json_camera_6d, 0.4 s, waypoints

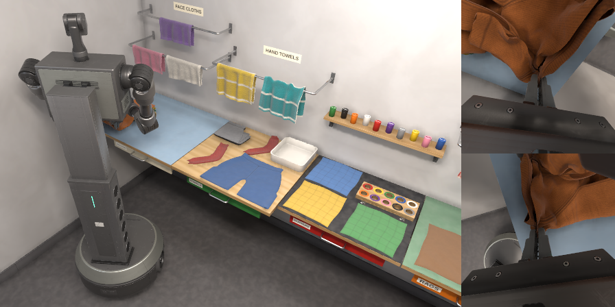R -738 -176 2349, -23 59 78, 62 -53 58, 4. L -850 -236 2424, -13 68 72, -43 62 -66, 5. Base. Camera 2112, 3 -80 -60
{"right": {"position": [-0.738, -0.176, 2.349], "rotation": [-0.752, -0.612, 0.244, 0.618, -0.528, 0.582], "gripper": 0.004}, "left": {"position": [-0.850, -0.236, 2.424], "rotation": [0.895, 0.390, -0.215, -0.428, 0.616, -0.661], "gripper": 0.005}, "base": [0.000, 0.000, 0.000]}

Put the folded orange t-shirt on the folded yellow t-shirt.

{"right": {"position": [-0.693, -0.282, 2.342], "rotation": [-0.878, -0.447, 0.170, 0.470, -0.736, 0.488], "gripper": 0.006}, "left": {"position": [-0.813, -0.327, 2.397], "rotation": [0.945, 0.312, -0.101, -0.315, 0.779, -0.542], "gripper": 0.000}, "base": [0.000, 0.000, 0.000]}
